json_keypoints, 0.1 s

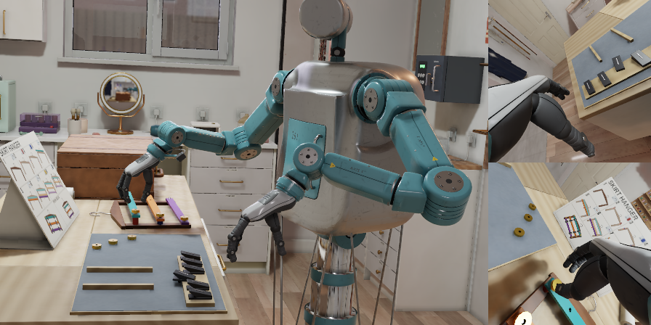R 455 -408 96, 3 -9 -100, 100 8 2, 34, tips 15 22 125, 24 71 125, 6 72 125. L 380 291 125, 0 0 -100, -100 0 0, 96, tips 15 12 123, 21 -106 124, 4 -106 125. Base. Camera 983 1526 530, -41 -90 -15, -91 41 5
{"right": {"points": [451.5, -397.2, 215.6, 427.7, -410.0, 95.6, 481.7, -405.6, 96.6], "thumb": [15.0, 22.1, 124.6], "index": [24.0, 71.0, 125.0], "middle": [6.0, 71.7, 125.3]}, "left": {"points": [379.8, 290.9, 245.4, 321.7, 290.9, 125.4, 437.7, 290.9, 125.4], "thumb": [15.2, 12.0, 123.1], "index": [21.2, -105.6, 124.2], "middle": [4.1, -106.2, 125.3]}, "base": [0.0, 0.0, 0.000]}

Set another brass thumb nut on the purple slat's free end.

{"right": {"points": [472.7, -372.8, 225.7, 448.2, -383.4, 105.5, 503.0, -380.4, 106.6], "thumb": [15.2, 21.7, 124.6], "index": [24.0, 71.3, 125.0]}, "left": {"points": [379.9, 291.2, 245.5, 321.8, 291.2, 125.6, 437.8, 291.2, 125.5]}, "base": [0.0, 0.1, 0.000]}
